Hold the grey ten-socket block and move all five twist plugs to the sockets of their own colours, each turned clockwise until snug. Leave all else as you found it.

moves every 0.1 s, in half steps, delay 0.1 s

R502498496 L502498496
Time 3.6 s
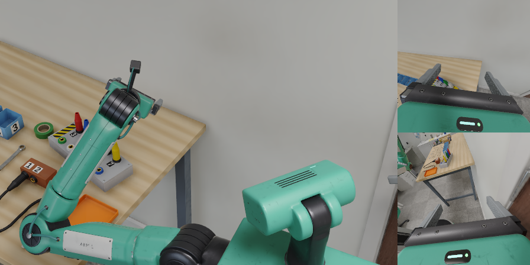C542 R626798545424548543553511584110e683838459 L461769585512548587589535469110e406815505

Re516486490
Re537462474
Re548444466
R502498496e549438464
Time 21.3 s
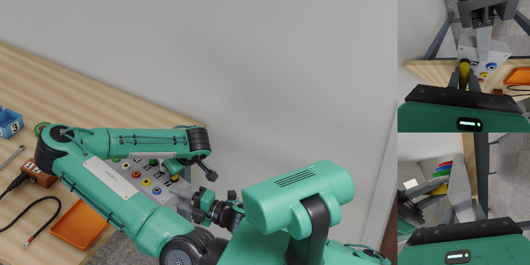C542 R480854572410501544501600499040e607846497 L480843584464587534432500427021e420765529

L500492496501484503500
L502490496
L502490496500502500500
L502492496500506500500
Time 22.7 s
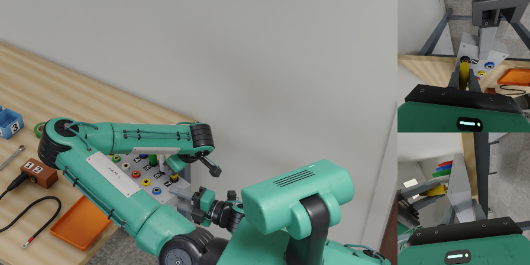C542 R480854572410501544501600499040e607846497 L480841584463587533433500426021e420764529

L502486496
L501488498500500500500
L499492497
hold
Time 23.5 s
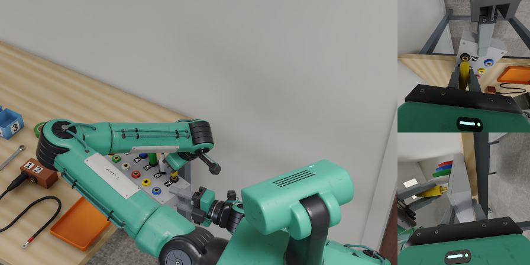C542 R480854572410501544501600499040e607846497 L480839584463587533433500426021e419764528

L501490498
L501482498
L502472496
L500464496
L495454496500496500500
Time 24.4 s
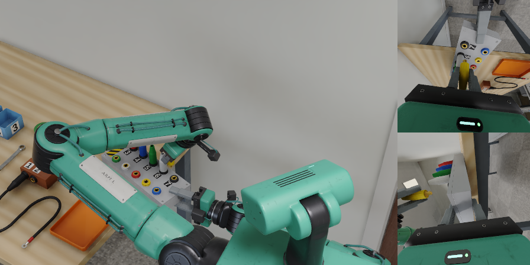C542 R480854572410501544501600499040e607846497 L475827583460587527444500417021e417763525

L452504485501452503500
L452510483501452503500
L455514483502452501500
L461526485500458500500
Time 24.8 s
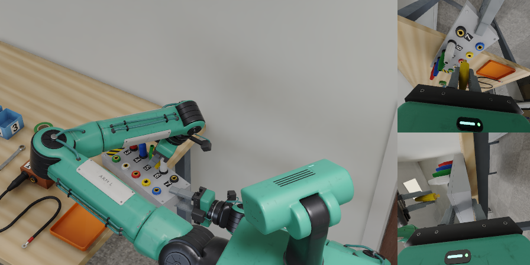C542 R480854572410501544500600499040e607846497 L465830580452587511478500403021e414768523

L469534487499468502500
L482534491499482502500
L495526496
L502516496
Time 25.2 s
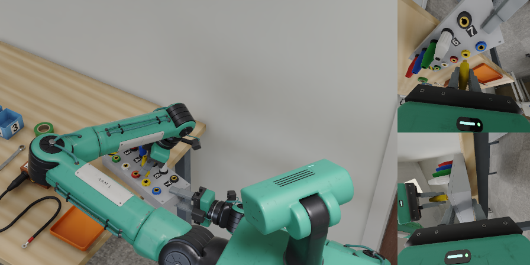C542 R480854572410501544500600499040e607846497 L459837579450587501497499400021e414771523

L502508496
hold
hold
hold
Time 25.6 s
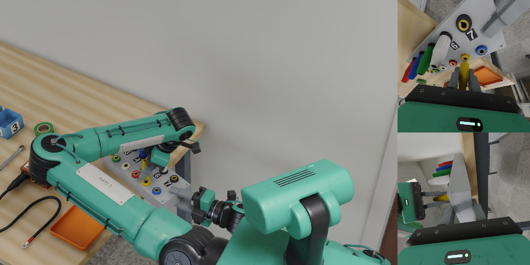C542 R480854572410501544501600499040e607846497 L459839579450587501497499400021e414771523

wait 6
L501498498
L499504497502498501500
L497508496
L498510495
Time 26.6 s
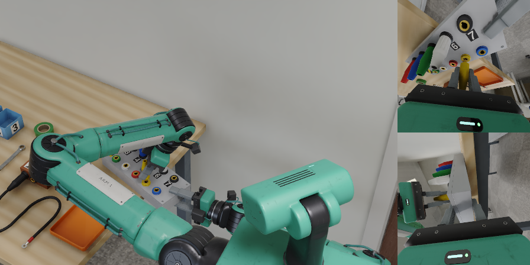C542 R480854572410501544501600499040e607846497 L459840579450587501498500400021e414771524

L500510496500502500500
L501510498500506500500
L501510498500502500500
L500510496500494500500
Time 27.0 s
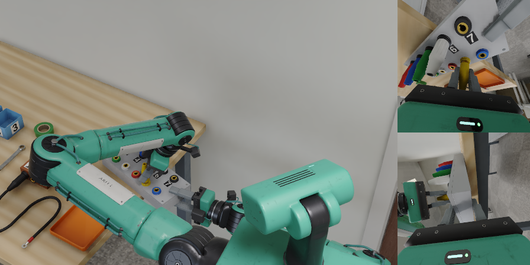C542 R480854572410501544501600499040e607846497 L459843579450587502496500400021e414772524

L500510496500492500500
L499514497500500500500
L499516497
L497514496
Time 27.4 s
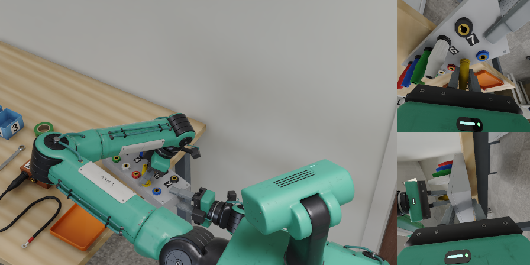C542 R480855572410500544500600499040e606846496 L459844579450586502498500400021e415771525

L497512496
hold
hold
L499508497499510497500
L501504498499522497500
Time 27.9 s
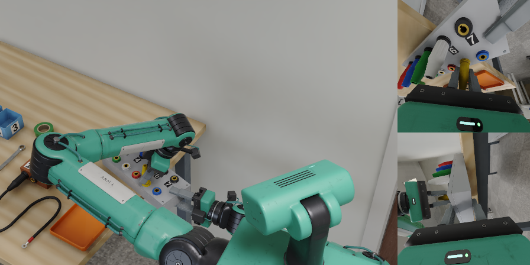C542 R480855572410500544500600499040e606846496 L459844579450586502497500400021e414772524

L503502499498538499500
L502504501498550499500
L504504502501558498500
L504504500501560498500
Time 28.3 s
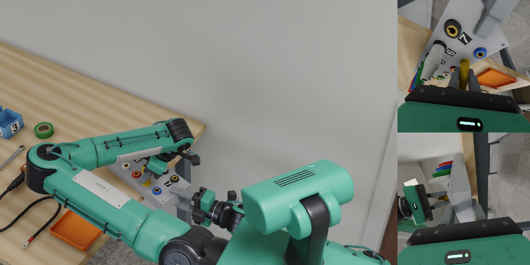C542 R480855572410501544500600499040e607846496 L459844580453586517467500406021e408784517

L504504500498560499500e476640444
L506502501498560499500
L507502499499558497500
L507502499498560499500
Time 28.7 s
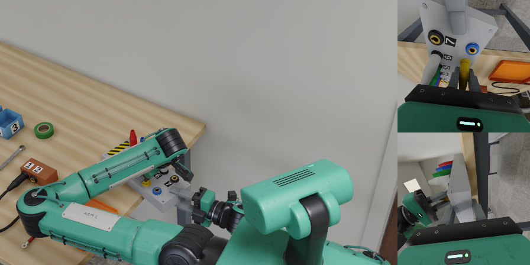C542 R480854572410501545500600499040e607846496 L460844581464586535430500428021e405810505

L505502498498560499500
L506502496499560497500e498556441
L506502496500560500500
L508502497500560500500
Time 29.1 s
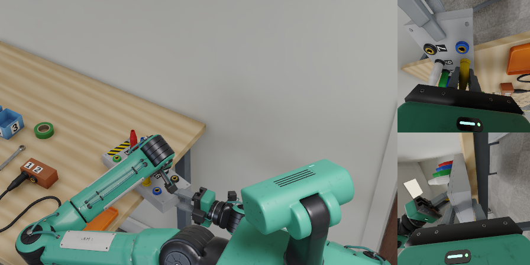C542 R480854572411501545501600499040e607847496 L461844581483586547407500465021e405823493

L508502497498560499500
L507502495498560499500
L507502495500558500500
L507502495500556500500
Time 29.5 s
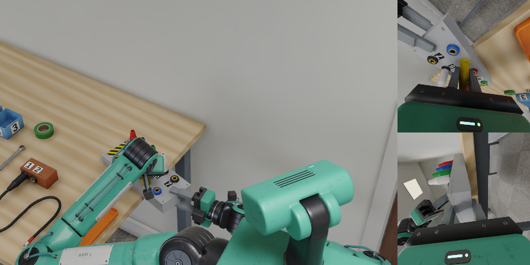C542 R480854572411501545501600499040e607846496 L462844581504586550400500507021e405829485

L505502494498550499500
L505502494498542499500
L505502494500528500500
L503500495500520500500
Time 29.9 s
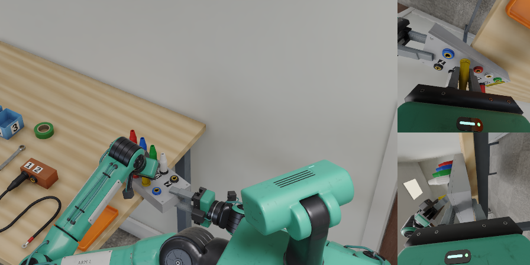C542 R480854572411501545501600499040e607846496 L462844581520586546408500538021e405831482

L503498495498516499500e496492498
L504494495498514499500
L504494495500510500500
hold
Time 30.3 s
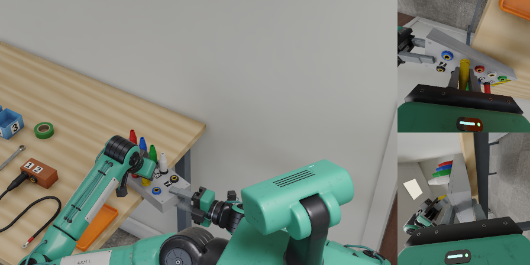C542 R480854572411501545501600499040e607846497 L462844581523587544411501546021e405830482

hold
L503496495500502500511
hold
L502494496
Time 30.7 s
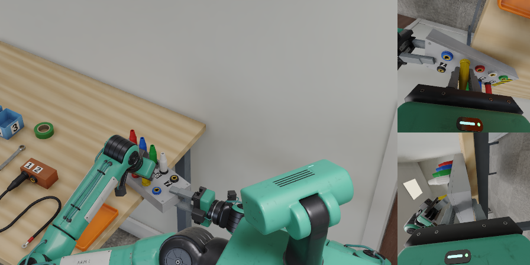C542 R480854572411501545501600499040e607846497 L463843581524587544412501547032e405830482

L501486498
L501468498
L501448498
L500426504
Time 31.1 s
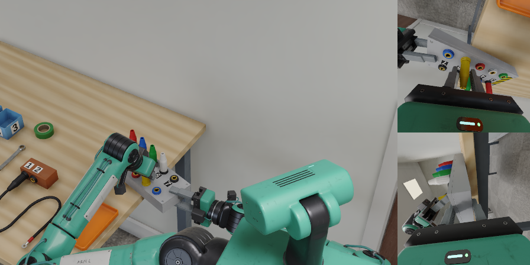C542 R480854572411501545501600499040e607846497 L463839581524587543412501548032e405828485

L499416515497500501500
L493432546493500505500
L488460574488500507500
L485484590485500508500
